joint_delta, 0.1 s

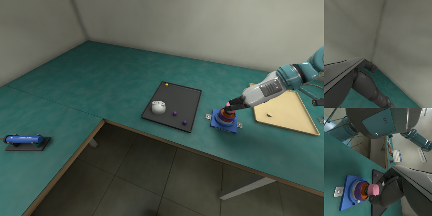R joints 87 59 -62 103 117 -72 -92, 529 -197 87, 40 26 -88, -51 86 1, 18, tips 15 24 124, 15 70 125, 6 45 63. L joints 153 42 -84 117 74 -98 143, 531 153 432, 69 -45 -56, -57 -82 -4, 96, tips 15 12 123, 21 -106 124, 4 -106 125. Torso joints 157. Base. Camera 216 8 406, 66 7 -75, 10 -99 0

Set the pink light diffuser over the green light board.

R491500499502496508495485t501508498i501493499m500500500 L500501500500500500500500
